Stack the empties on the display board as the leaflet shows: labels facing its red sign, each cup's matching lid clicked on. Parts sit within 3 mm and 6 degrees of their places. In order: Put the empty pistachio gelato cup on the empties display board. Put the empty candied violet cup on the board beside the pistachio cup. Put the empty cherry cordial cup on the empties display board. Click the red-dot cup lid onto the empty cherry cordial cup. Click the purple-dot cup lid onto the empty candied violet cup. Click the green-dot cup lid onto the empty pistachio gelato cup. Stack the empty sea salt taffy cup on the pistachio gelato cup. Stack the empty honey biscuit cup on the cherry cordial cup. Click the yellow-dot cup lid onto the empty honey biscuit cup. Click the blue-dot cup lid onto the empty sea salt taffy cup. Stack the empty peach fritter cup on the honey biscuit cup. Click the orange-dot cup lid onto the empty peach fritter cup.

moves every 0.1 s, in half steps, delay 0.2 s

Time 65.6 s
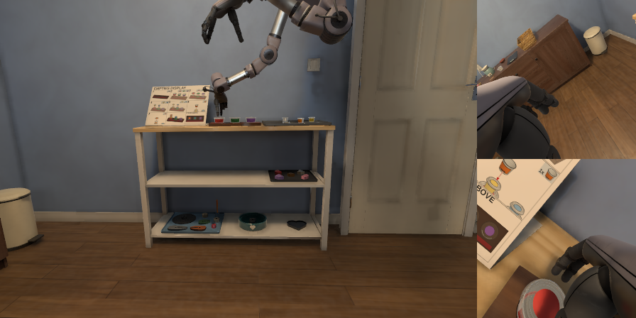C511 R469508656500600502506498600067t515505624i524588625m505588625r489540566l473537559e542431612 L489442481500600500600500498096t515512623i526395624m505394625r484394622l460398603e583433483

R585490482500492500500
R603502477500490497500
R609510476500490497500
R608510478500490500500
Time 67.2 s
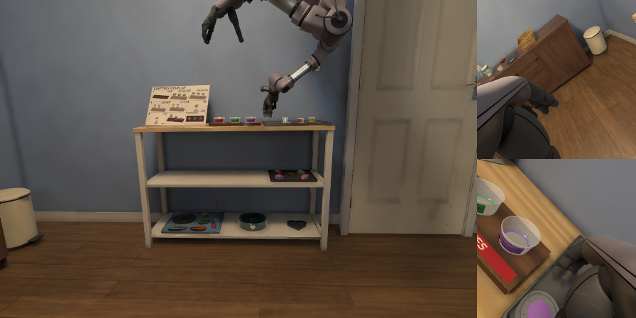C511 R545511639501600502480498598067t515505624i524588625m505588625r489540566l473537559e618420601 L489442481500600500600500498096t515512623i526395624m505394625r484394622l460398603e583433482

hold
hold
R499502501t500504500i500496500m500497500
R499506501t500508500i499493500m500493500
R500510503t500511500i499490500m500490500
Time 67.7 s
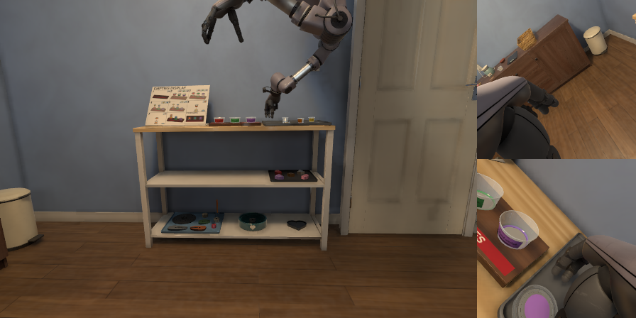C511 R548512639501600502480498598067t515506624i524588625m505588625r489540566l473537559e619419601 L489442481500600500600500498096t515512623i526395624m505394625r484394622l460398603e583433483

R501512501t500511500i499490500m500489500
R501512501t500504500i500498500m500498500
R500514500t500512498i500494499m500495498r500500498l500500498
R499516501t500499500i500497500m500498500r500499500l500500501
